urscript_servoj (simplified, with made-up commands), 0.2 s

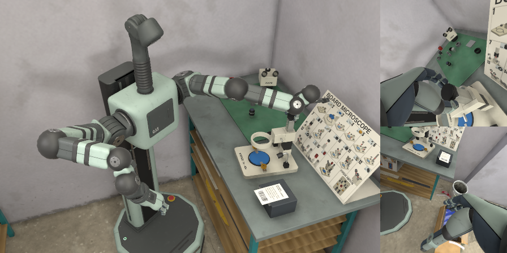R joints 162 57 27 107 64 -49 -75, 378 -307 254, -48 5 -88, 71 60 -35, 81, tips 13 -10 103, 18 89 104, 3 90 105, -11 90 102. L joints 113 -6 -44 49 54 -106 70, 501 403 255, -1 0 -100, 88 -47 -1, 40, tips 12 -13 105, 20 -66 105, 5 -65 105, -8 -34 55. Torso joints 704. Base. Camera 1007 -755 1209, -53 56 -64, 74 67 -4
right: servoj([2.8349, 0.9874, 0.4739, 1.8590, 1.1090, -0.8573, -1.3017])
right: rq_move(0)
right: set_thumb([0.013, -0.010, 0.103])
right: set_index([0.018, 0.089, 0.104])
right: set_middle([0.003, 0.090, 0.105])
right: set_ring([-0.011, 0.090, 0.102])
left: servoj([1.9710, -0.1030, -0.7622, 0.8572, 0.9493, -1.8447, 1.2221])
left: rq_move(128)
left: set_thumb([0.012, -0.013, 0.105])
left: set_index([0.020, -0.066, 0.105])
left: set_middle([0.005, -0.065, 0.105])
left: set_ring([-0.008, -0.034, 0.055])
set_torso([0.704])
set_base([0.000, 0.000, 0.0000])

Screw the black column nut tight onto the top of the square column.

right: servoj([2.8341, 0.9890, 0.4734, 1.8608, 1.1080, -0.8551, -1.3012])
right: set_middle([0.003, 0.089, 0.105])
left: servoj([2.0062, -0.1017, -0.7068, 0.8889, 0.9457, -1.7938, 1.2511])
left: rq_move(155)
left: set_thumb([0.012, -0.018, 0.105])
left: set_index([0.020, -0.062, 0.105])
left: set_middle([0.005, -0.061, 0.105])
set_torso([0.705])
set_base([0.000, 0.000, 0.0004])
